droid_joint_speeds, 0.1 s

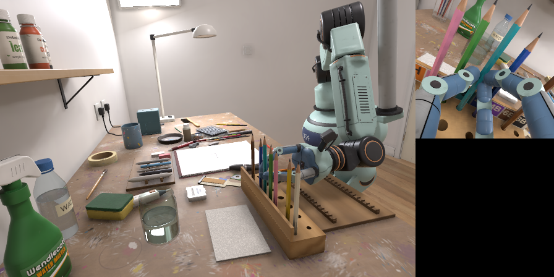R joints -58 60 92 53 -83 66, 471 475 95, 100 7 -1, 7 -100 0, 4, tips 0 -15 149, 6 3 146, -7 3 146. Torso joints 194. Base. Camera 669 903 328, -16 -94 -30, -98 19 -7

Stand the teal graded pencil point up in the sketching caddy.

[0.01, 0.05, -0.03, -0.01, -0.01, 0.02, 1.00, 0.000, 0.000, 0.000, 0.000, 0.000, 0.000, 0.000, 0.000, 0.000, 0.000, 0.000, 0.000, 0.00]
